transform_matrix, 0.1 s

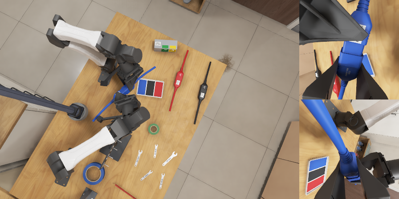R 214 148 1056, -43 75 -50, -46 30 84, 27. L 241 202 1053, 46 -38 -80, -75 32 -58, 38. Camera 402 66 1916, -5 14 -99, 94 35 0
right matrix: -0.775 -0.460 -0.434 0.214 -0.594 0.296 0.748 0.148 -0.216 0.837 -0.503 1.056; gripper: 0.027
left matrix: -0.473 -0.752 0.458 0.241 -0.870 0.318 -0.377 0.202 0.138 -0.577 -0.805 1.053; gripper: 0.038

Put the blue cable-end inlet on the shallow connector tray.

right matrix: -0.775 -0.464 -0.429 0.216 -0.592 0.296 0.749 0.151 -0.221 0.835 -0.505 1.055; gripper: 0.017
left matrix: -0.476 -0.754 0.453 0.242 -0.868 0.319 -0.381 0.201 0.142 -0.574 -0.806 1.053; gripper: 0.028
